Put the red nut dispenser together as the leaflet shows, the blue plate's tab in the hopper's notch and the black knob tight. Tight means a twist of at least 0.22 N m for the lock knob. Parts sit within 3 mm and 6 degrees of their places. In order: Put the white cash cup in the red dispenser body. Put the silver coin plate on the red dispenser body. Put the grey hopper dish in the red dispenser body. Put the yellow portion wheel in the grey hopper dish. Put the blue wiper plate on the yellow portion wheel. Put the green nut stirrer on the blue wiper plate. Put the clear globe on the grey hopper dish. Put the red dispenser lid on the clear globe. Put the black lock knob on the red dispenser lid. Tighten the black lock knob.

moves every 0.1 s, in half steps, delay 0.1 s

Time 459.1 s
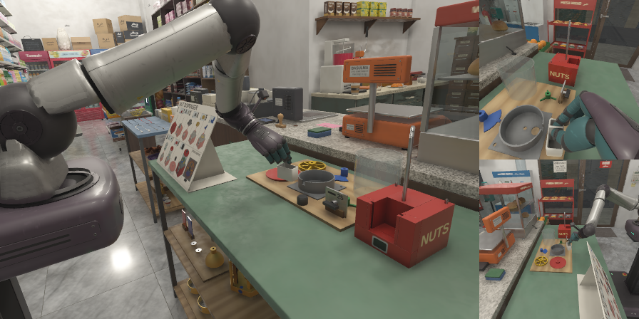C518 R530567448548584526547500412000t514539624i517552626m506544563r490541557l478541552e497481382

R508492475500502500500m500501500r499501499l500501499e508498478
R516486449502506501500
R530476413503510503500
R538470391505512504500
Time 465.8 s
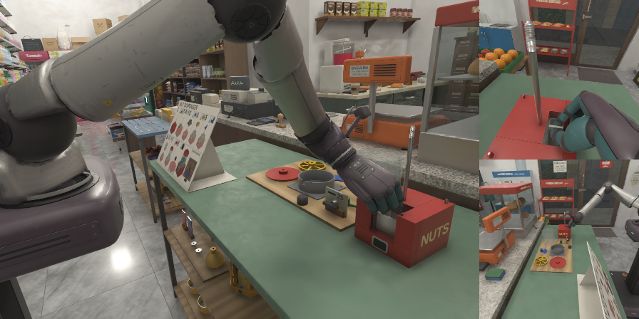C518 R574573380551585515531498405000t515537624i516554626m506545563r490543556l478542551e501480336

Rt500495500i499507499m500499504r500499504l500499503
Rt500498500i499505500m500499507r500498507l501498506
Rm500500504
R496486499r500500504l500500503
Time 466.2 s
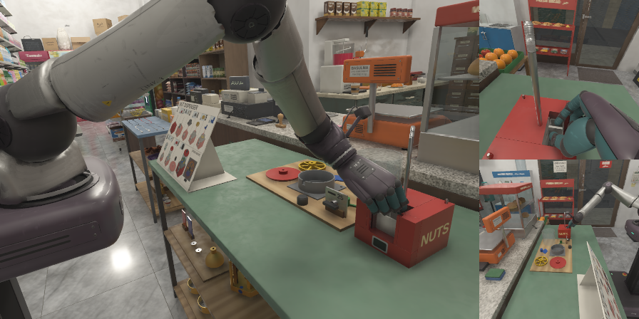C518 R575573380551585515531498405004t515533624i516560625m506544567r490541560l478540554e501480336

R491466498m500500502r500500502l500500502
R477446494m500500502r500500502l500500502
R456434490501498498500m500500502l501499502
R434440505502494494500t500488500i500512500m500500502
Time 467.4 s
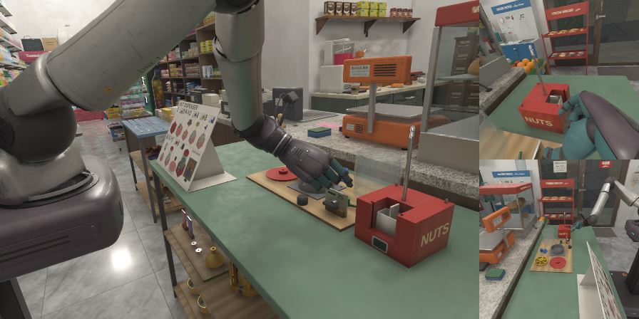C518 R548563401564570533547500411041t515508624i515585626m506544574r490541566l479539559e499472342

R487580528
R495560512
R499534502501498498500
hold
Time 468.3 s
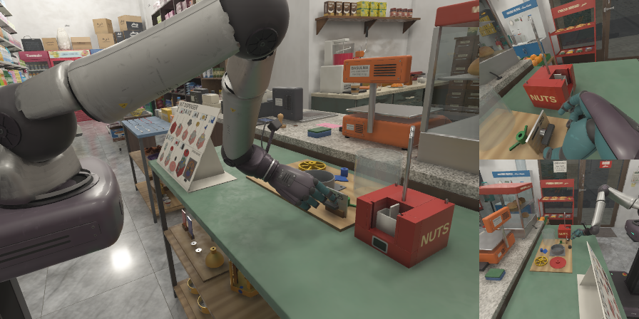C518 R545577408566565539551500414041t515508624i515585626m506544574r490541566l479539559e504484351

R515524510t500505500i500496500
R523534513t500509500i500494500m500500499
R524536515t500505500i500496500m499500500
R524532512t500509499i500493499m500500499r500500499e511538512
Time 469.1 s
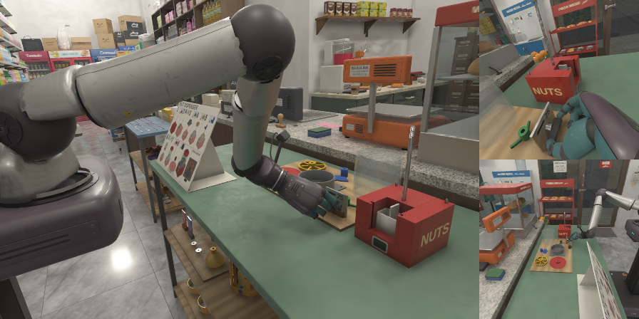C518 R551585412566564539551500414025t515519624i516575625m506543573r490540565l479539559e507492354

Rt501521496i502478495m500500497r500500497l501500497
Rt502529492i503471491r500500497l501500497
Rm500500497r500500497l501500497
Rt502529491i504470490m500500497r500500497l500500498
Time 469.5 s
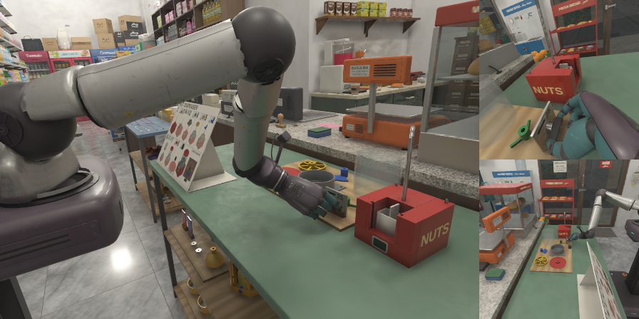C518 R551586412566565538551500414023t515521624i515574625m506544571r490540563l479539557e507492354

R498498499m500500497l500500498
Rm500500497r500500497l500500498
R498496499m500500497r500501497l500501498
R498486499
R498474499m500500497r500501498l500501498
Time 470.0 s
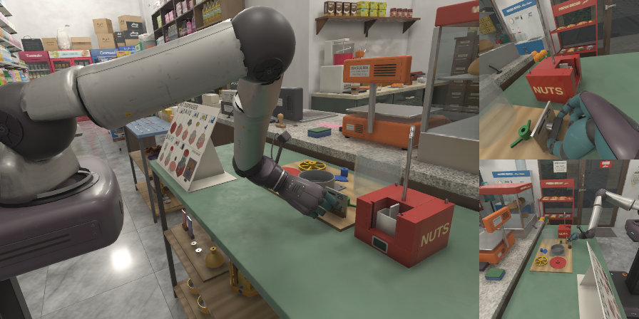C518 R551586412566565538551500414022t515521624i515574625m506544567r490540559l479539554e507492354

R498454499
R497440497m500501498r500501498l500501498
R497436497
R498444499
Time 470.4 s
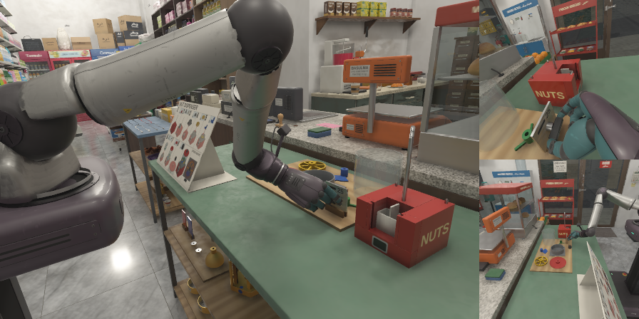C518 R551581412566565538551500414023t515521624i515574625m506544564r490541557l478541552e506488353

R498464499m500501499r499501499l500501500
hold
hold
hold
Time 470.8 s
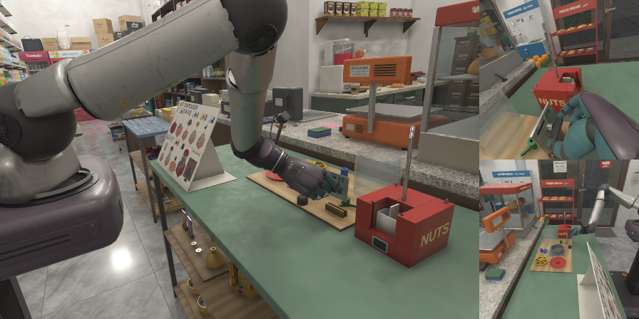C518 R551574412566565538551500414023t514521624i515574625m506545563r490542556l478542551e504483351

hold
R501476493
R504452485
R509422471501502498500e474444456
R513410453504502498500
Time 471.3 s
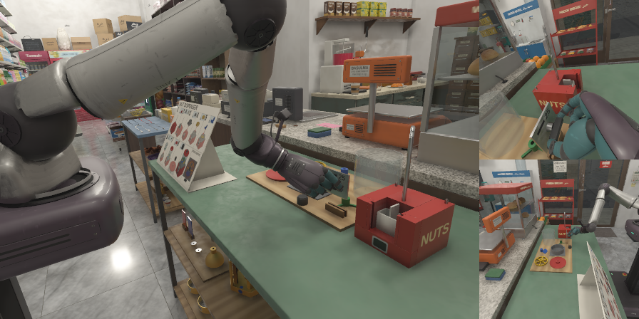C518 R551571411566565538551500414023t514521624i515574625m506545563r490542556l478542551e503480350

R521422427505504497500
R531444403507504495500
R535472386505504494500
R538488378e466478412
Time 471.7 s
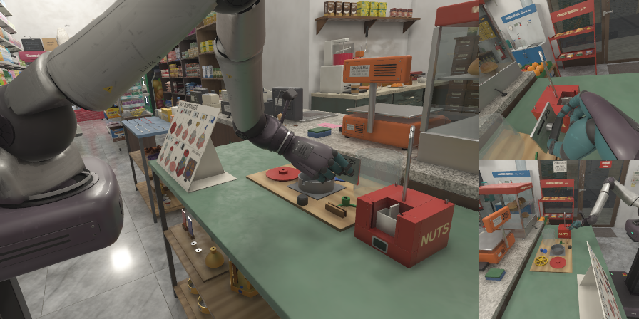C518 R554558402567563539549501413023t514521624i515574625m506545563r490542556l478542551e497470340

R537500380503502497500
R535506386
R526514410
R517518439
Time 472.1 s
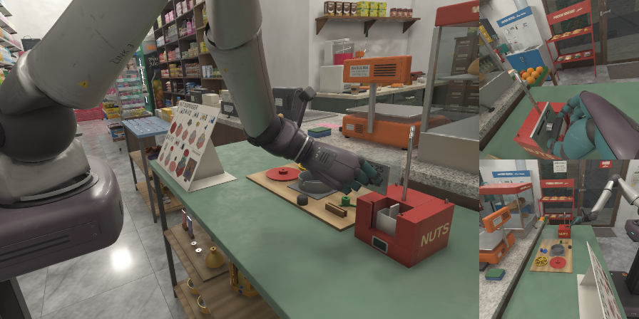C518 R561558382569561539548502412023t514521624i515574625m506545563r490542556l478542551e492467326

R508516468
hold
hold
hold
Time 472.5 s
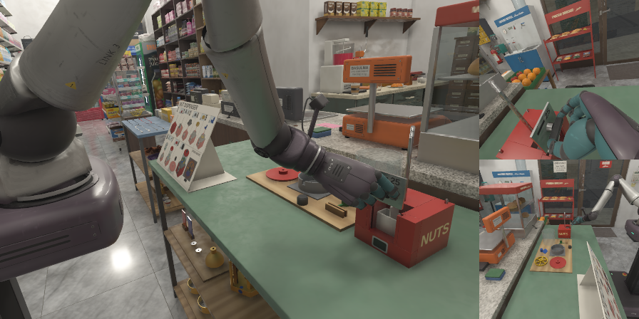C518 R564560375569561539548502412023t514521624i515574625m506545563r490542556l478542551e491468322

hold
R497500500
R497504500
R497510500501500498500
R497512500
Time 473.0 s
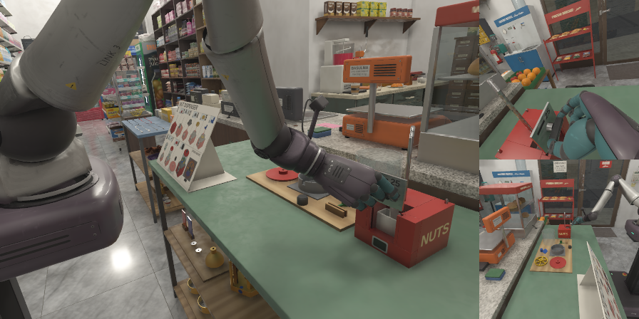C518 R563561375569561539548502412023t514521624i515574625m506545563r490542556l478542551e491468322

R498512499
R498510499
R500508500
R500508500
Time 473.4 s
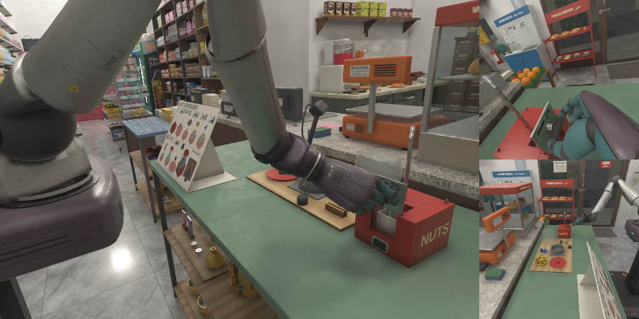C518 R564563374569560539548502412023t514521624i515574625m506545563r490542556l478542551e492470322

R500508500
R500508500
R499510502
R499510502
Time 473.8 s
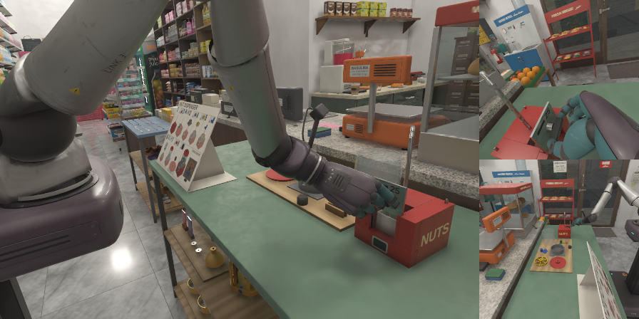C518 R564565375569560539548502412023t514521624i515574625m506545563r490542556l478542551e493471322

hold
hold
hold
hold
R498516499t504529491i504470491r500501500
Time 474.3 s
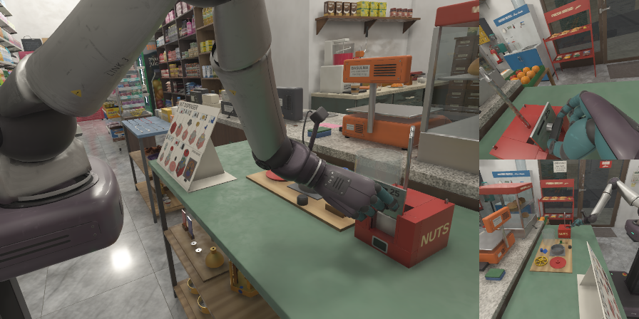C518 R564566375569560539548502412023t514521624i515574625m506545563r490542556l478542551e494473322

R498534499e517534498
R497554500e526552500
R496560499500502500500
R497550500
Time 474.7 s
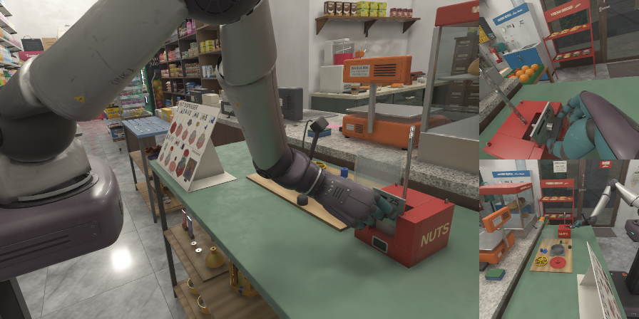C518 R564572375569560539548502412023t515521624i514574625m506545563r490543556l478542551e496477322

R498536499
R498524499
R498516499t503522494i504477494
Rt501508499i501492499
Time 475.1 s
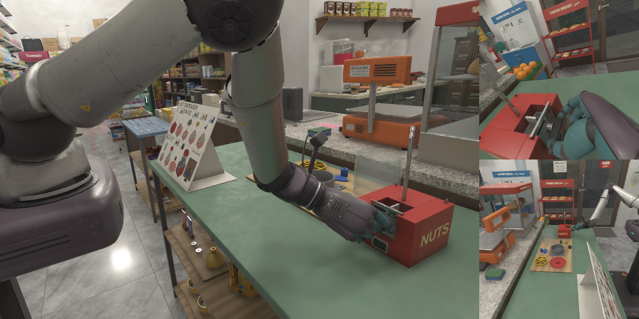C518 R564578375570561539547502412023t514521624i514574625m506545563r490543556l478542551e499483323

Rt500499500i500501500
Rt500497500i499503500
R497498500t500496500i499505500
Rt501493500i501508500m500499505r500498503l501498503
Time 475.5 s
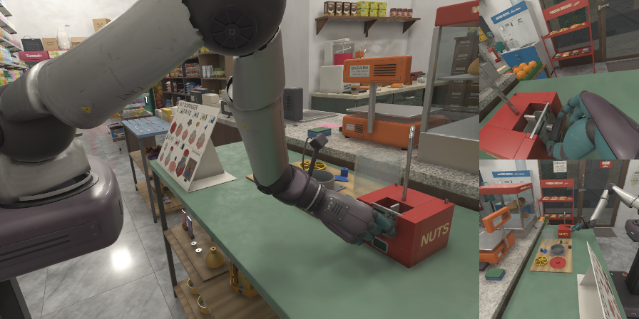C518 R564579375570560539547502412028t514518624i514576625m506545563r490543556l478542551e499484323

Ri501504500m500498507r500497504l500499503
Rt501497500m500498507r500498506l500499504
Rm500500506r500499503l500499502
R489494494t500501500m500500505r500500502l501498504
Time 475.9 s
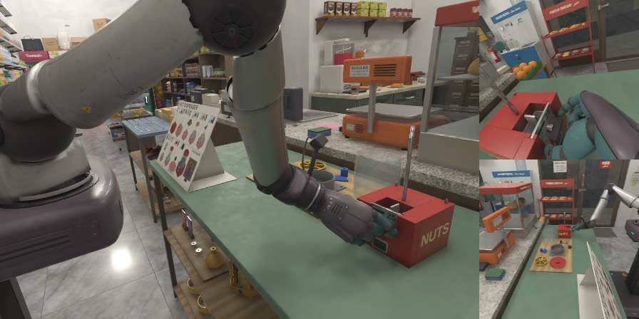C518 R564579375570561539547502412035t515512624i515581625m506543570r490540561l478541555e499484323

R472484484r500500502l501499504
R454464483
R445440491499498502500r500500502
R458428522t500488500i500512500r500500502
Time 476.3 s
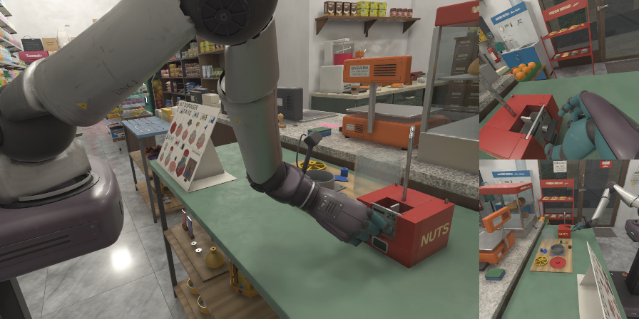C518 R560576373570561539547502412034t515513624i515581625m506543574r490540563l478539559e498481322

R485428565497498503500t500478500i500522500r500500502e488452534
R511434603496496505500t501478499i501522499r500500502e504470561
R526440623496496505500t500485498i501513498e513482573
R528440629496496505500e515484580
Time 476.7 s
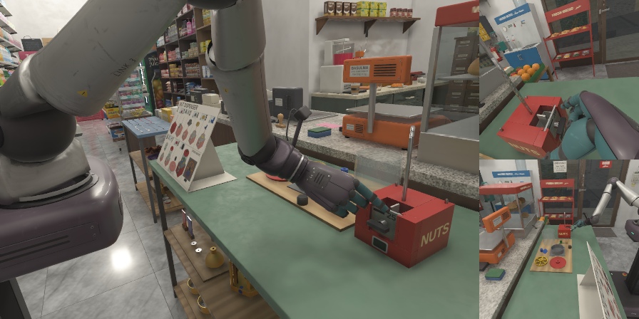C518 R557565383568562539549501413066t515492624i515603625m506543574r490540566l479539559e495473325

R527440631496496505500t500497499e513490581
R520444633496496505500e514496584
R512452637496496505500e515504588
R497464638495496506500e516512594
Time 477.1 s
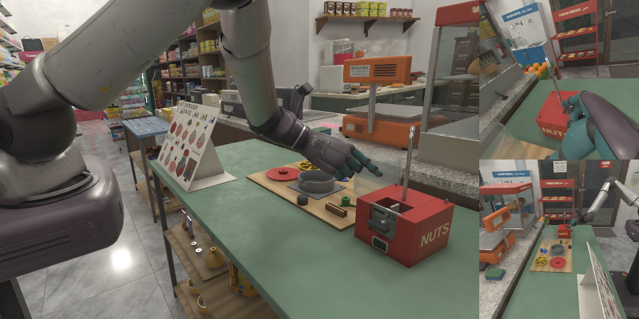C518 R562556404565565539550501414071t515488623i515605624m506543574r490540566l479539559e497471338

R481478640495494506500e515518598
R463494636496494507500e512526601
R446508632496494507500e510532601
R435518625495496506500
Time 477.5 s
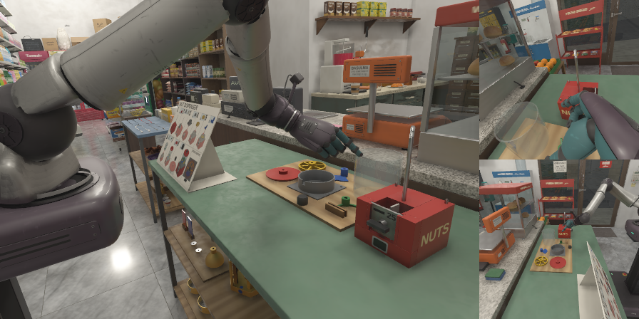C518 R559553427562569539553501415071t515488623i515605624m506543574r490540566l479539559e500473354

R431526622495496506500
R438546607495496506500
R454574584496496505500
R474590554
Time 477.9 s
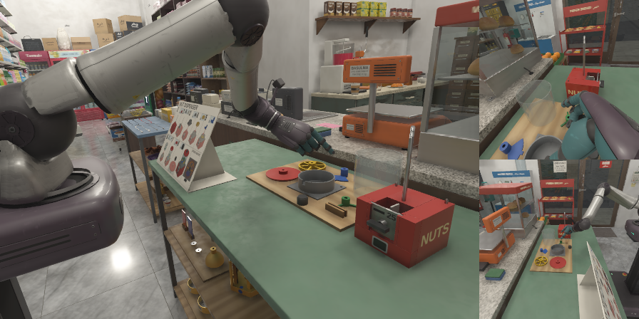C518 R548558446558572538555500416071t515488623i515605624m506543574r490540566l479539559e500479371

R489586529
R497562510
R499534502
hold
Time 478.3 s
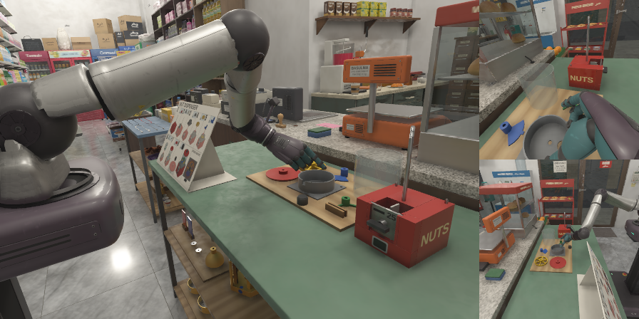C518 R546571452557573538555500417071t515488623i515605624m506543574r490540566l479539559e501488380

hold
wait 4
R501498496
Re504506495
hold
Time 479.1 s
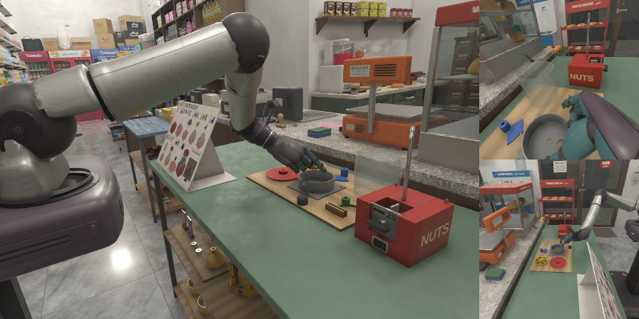C518 R546573452557573538555500417071t515488623i515605624m506543574r490540566l479539559e501489381

hold
hold
hold
Rt500497499i501504498m500501503
Rt500490495i502512494m499509520r500501511l501499504
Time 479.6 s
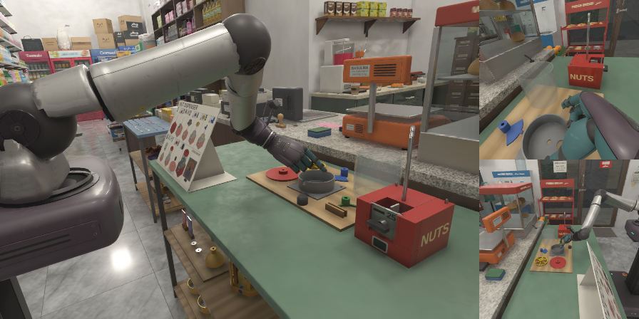C518 R546572451557573538555500417071t515488623i515605624m506543574r490540566l479539559e501490380

Rt500483491i504518490m498542540r497521540l500503525
Rt501481487i505522484m498573533r496562547l495534545
Rt498485488i504517487m499573515r498587526l490575529
Rt499492492m500547497r499571501l490581501
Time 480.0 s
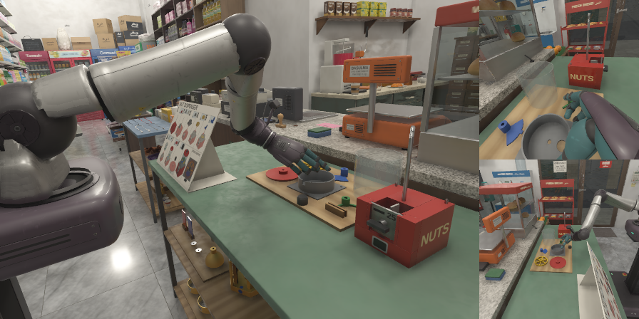C518 R546573451557573538555500417096t516469613i520623614m504595616r486574614l476552597e501490380

Rt500496495i501504495m500519494r502536489l495555480
Rm500509496r501512493l500518487
R501500498t501503503i500494505m500499503r501498503l503500501
R507518504t500505505i500496504m500498504r500497504l502499502
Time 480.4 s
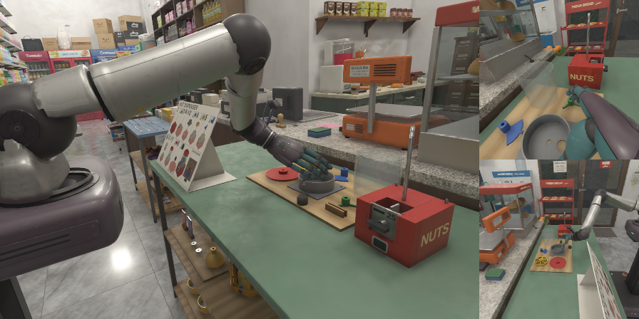C518 R546573451557573538555500417096t515464606i521629607m504628609r488630605l469623586e501490380

R515540507t500507506i500491507m500492507r500492507l502496504
R523558513t500507505m500495504l501496504
R526564516t500503503i500494504m500495504r500494504l501496504
R524560515t500502501i500496503m500497502r500496503
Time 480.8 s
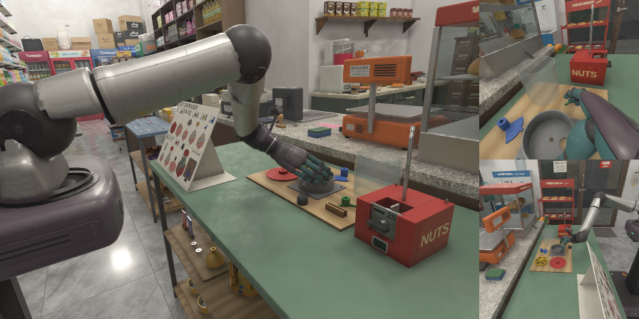C518 R549579453557573538555500417096t516471613i521620614m504621616r488622612l472616593e501494382

R521548512501500498500t500501501i500497503m500495504r500495504l500495504
R515530507t500502501i500497503m500495504r500495503
R507514504500498500500i500496503m500495503r500495503l500495504
R503504500t500502501i500494504m500494503r500494503l500495504
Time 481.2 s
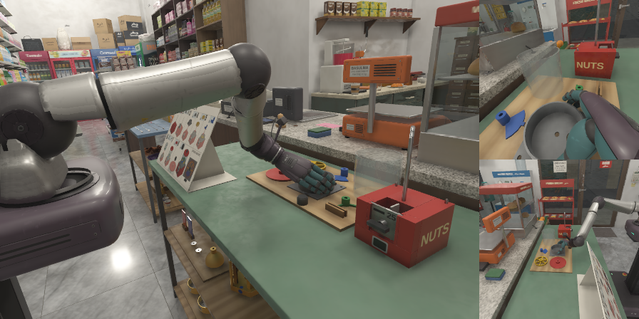C518 R553587455558572538555500417096t516474615i521617618m504616620r488616616l472612597e501501386

Rt499503502i500493504m500494503r500496503l500495504
Rt500504503i500493504m500495503r500496503
Rt500505503m500495503r500496503l500494504
Rt500505503i500499500m500495502r500494502l500495503
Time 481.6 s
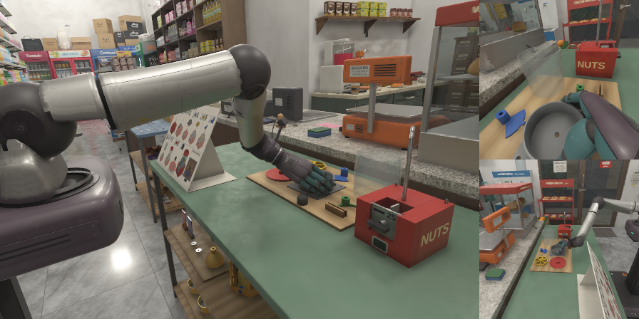C518 R553587456557573538556500417096t515477617i521610622m504609624r488611620l472606601e501501386

Rt500505502m500495501r500494501
Rt500501500m500495500r500494501l500497502
Rm500495500r499494501l500499500
Rt500507502i500497501m500498500r499498501
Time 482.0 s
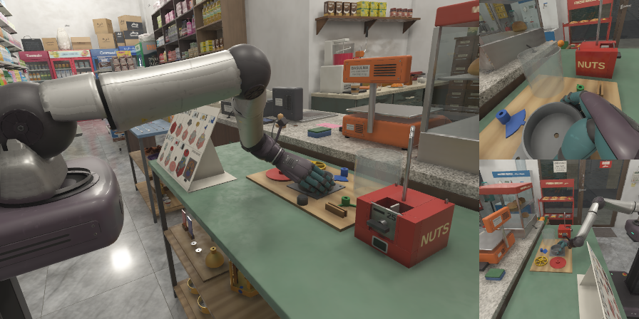C518 R553587456557573538556499417096t515481619i521610622m504604625r488605621l472601604e501501386

Rt500517505i500492503m500498501r499498501
Rt500525506i500488503m500496501r500497501
R500498497t499520505m500492501
R500488497t498518504i499489503m500490501
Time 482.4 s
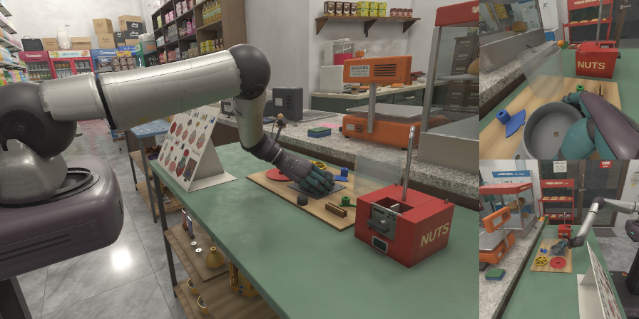C518 R553587456557573538556499417096t516486621i521608623m504606625r488607621l473598606e501501386

R500476497
R500456497
R500442497i500490503
R498436499
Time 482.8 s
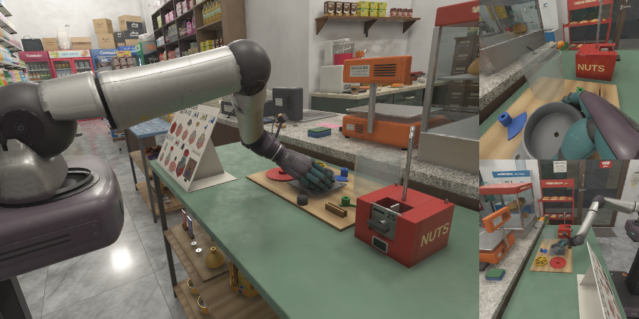C518 R553583456557573538556500417096t516486621i521608623m504605625r487607621l473598606e501499385

R498442499
R498460499t497517503i500489503r501494502e500484490
hold
hold
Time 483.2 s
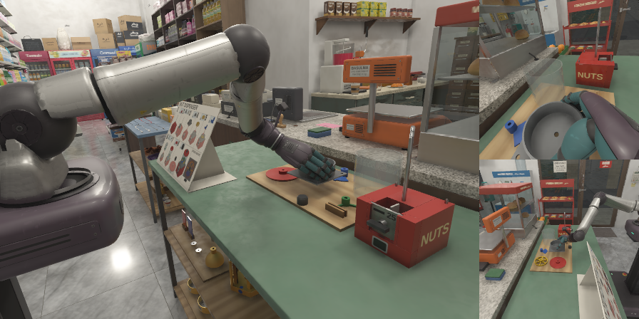C518 R553575456557573538556500417096t516486621i521608623m504606625r488607621l473598606e501494383

hold
hold
R500472497
R500444497500502500500
R500406497
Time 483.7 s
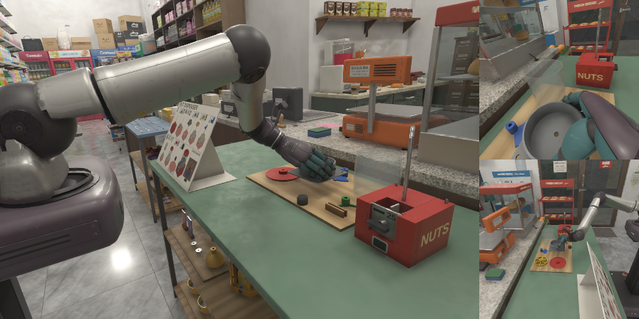C518 R553574456557573538556500417096t515486621i521608623m504606625r488607622l473598606e501493383

R498382496
R502366488502502501500
R506362477
R515368453500504500500t497516503m501490501r501495501e485426443
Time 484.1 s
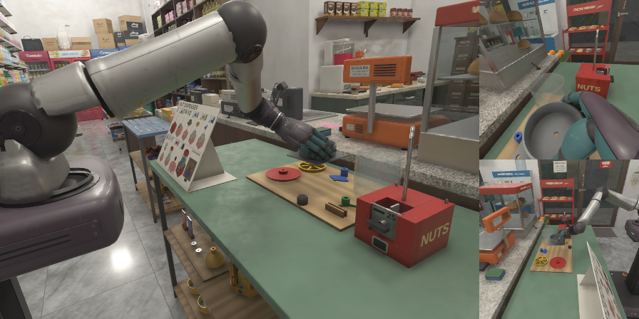C518 R553557455557573538555500417096t515486621i521608623m504606625r488607622l473598606e499483379

R522378435500504500500e486432432
R530392413500506500500e487438419
R536406400500506500500
R541416388500506500500
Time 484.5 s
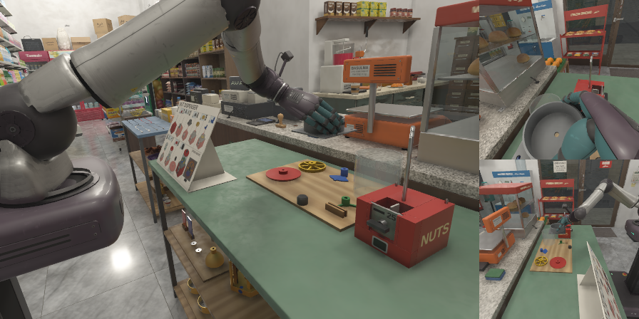C518 R556537447558573536553500415096t514486621i521608623m504606625r488607621l473598605e497471369

R542424384498506499500
R543432379t499515503r500495501
R545442376498506499500
R546456372e473470407
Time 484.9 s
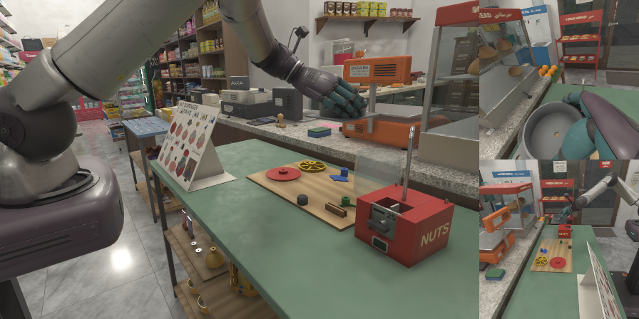C518 R563525429559573534550499414096t514486621i521608623m504606625r488607621l473598605e493462354

R547468371r500494502e473478407
R548482366500502500500e473486407
R548492366t500515503r500495501e472490412
R547502368e472494417
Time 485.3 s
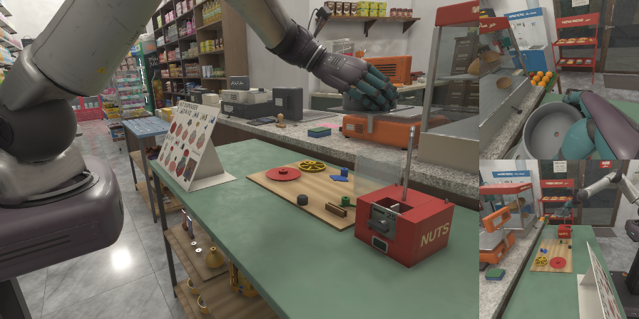C518 R571519408560573533549499413096t514486621i521607623m504606625r488607622l473599605e488457338

R544506375e476498426
R534514399t499514503r500494502
R522518430
R511516462
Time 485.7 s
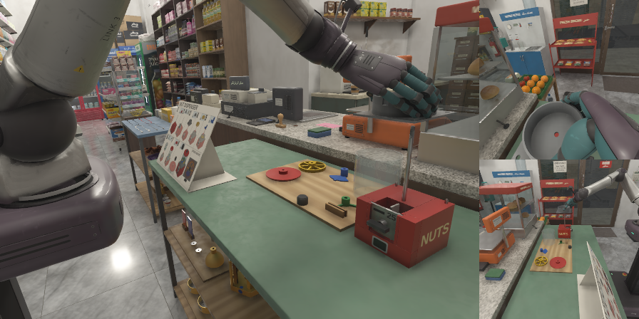C518 R579520388560573533549499413096t515486621i521607623m504606625r488607621l473599605e484457326

hold
hold
hold
hold
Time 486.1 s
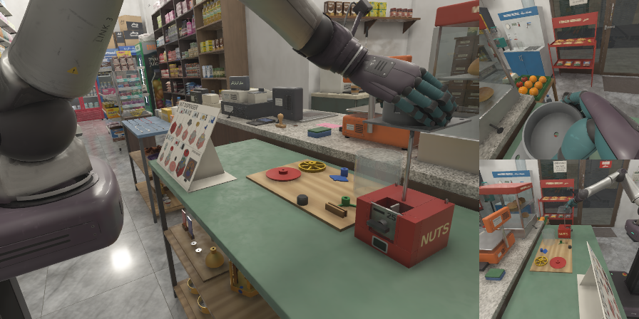C518 R580522383560573533549499413096t515485621i521607623m504605625r488606622l472599605e483457323

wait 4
R497500500
R497504500
R497510500
R497512500
R497514500t498513503i500488504m500489502r500495501
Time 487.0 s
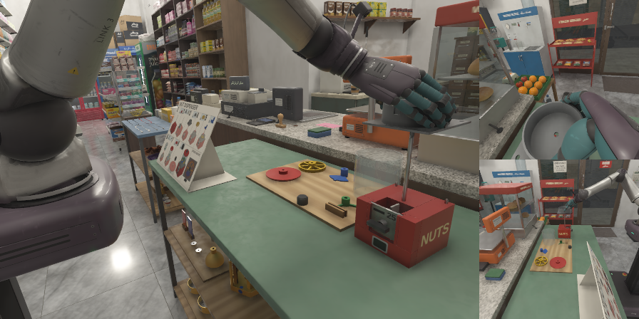C518 R580523383560573533548499413096t515485621i521607623m504605625r488606622l472600605e484458324

R496514499
R496514499
R496514499
R497514500
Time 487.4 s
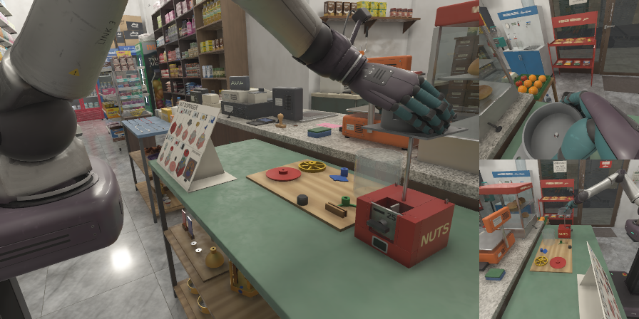C518 R580526383560573533548499413096t515485621i521607623m504605626r488606622l472600605e485458324

R497512500
R497510500
hold
hold
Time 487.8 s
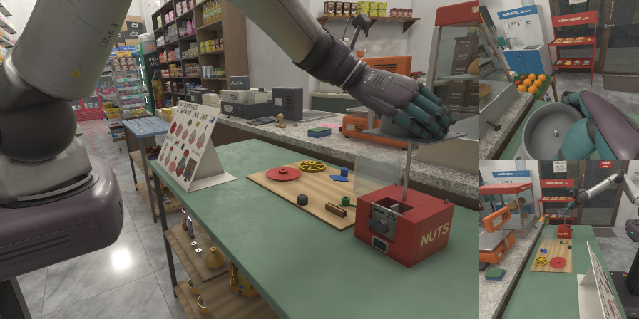C518 R580528383560573533548499413096t515485621i521607623m504605626r488606622l472600605e485459324

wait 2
R498498499
R498500499501500498500
R498500499503500497500
R497502497501500496500
